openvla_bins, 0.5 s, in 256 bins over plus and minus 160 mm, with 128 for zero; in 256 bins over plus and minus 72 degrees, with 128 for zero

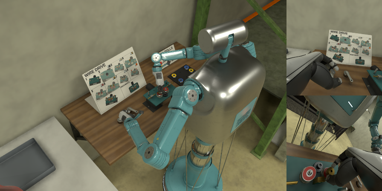R 111 -34 1863, 0 68 73, 12 72 -68, 15, tips 15 24 124, 16 66 125, 7 43 71. L -75 114 1674, 34 -3 94, 89 34 -32, 22, tips 15 -29 125, 24 -66 126, 6 -65 126. Base. Camera 1461, 0 -68 -73

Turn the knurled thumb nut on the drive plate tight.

127 128 129 129 130 130 24 128 132 128 128 126 128 127 128 131 128 128 128 128 128 128 59 128 128 128 128 128 128 128 128 128 128 128 128
